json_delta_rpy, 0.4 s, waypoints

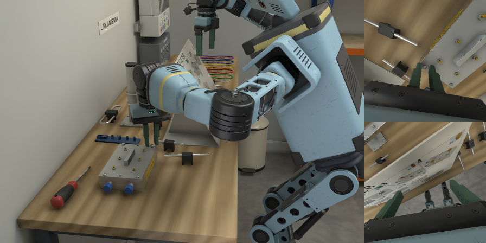R 379 52 1134, 0 0 -100, 0 -100 0, 110. L 381 469 941, 0 0 -100, 75 66 0, 18. Base. Camera -149 1353 1468, 40 -82 -41, -90 -43 -1

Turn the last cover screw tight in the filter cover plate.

{"left": {"position": {"x": 0.2, "y": -0.2, "z": -0.2}, "rotation": {"roll": 0.0, "pitch": 0.0, "yaw": 54.3}}}
